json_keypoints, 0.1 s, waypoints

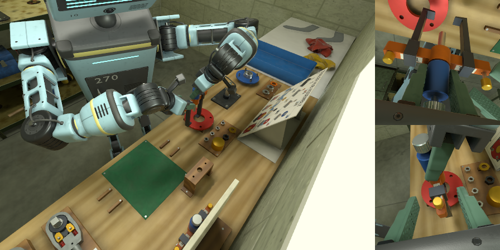R 393 186 216, -35 73 -58, 91 42 -2, 54. L 363 247 215, -40 -19 -89, 42 -91 1, 30. Base. Camera 871 -70 701, -57 33 -75, 43 90 7
{"right": {"points": [434.9, 98.1, 286.5, 359.3, 170.4, 216.9, 426.7, 201.6, 215.7]}, "left": {"points": [411.6, 270.7, 322.4, 373.9, 224.6, 215.2, 352.9, 269.9, 214.8]}, "base": [0.0, 0.0, 0.000]}

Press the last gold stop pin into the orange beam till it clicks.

{"right": {"points": [445.8, 93.6, 265.9, 356.8, 171.1, 220.6, 427.6, 197.1, 195.6]}, "left": {"points": [412.2, 271.9, 325.3, 368.6, 238.2, 218.3, 359.9, 256.4, 218.0]}, "base": [-0.2, 0.1, 0.000]}
